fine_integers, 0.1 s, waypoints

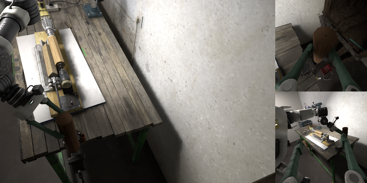R 452 -62 454, -17 98 -7, 98 17 0, 124. L 601 345 279, 76 8 -65, 10 -99 0, 52. Camera 897 95 939, -14 61 -78, 92 36 12
45185,-6244,45425,-11245,-13439,-10527,12400,60076,34455,27933,-28123,-1473,-12962,5242

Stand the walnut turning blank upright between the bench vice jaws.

45141,-6237,45447,-11239,-13444,-10530,12400,59939,34410,27230,-28081,-1572,-12997,4279
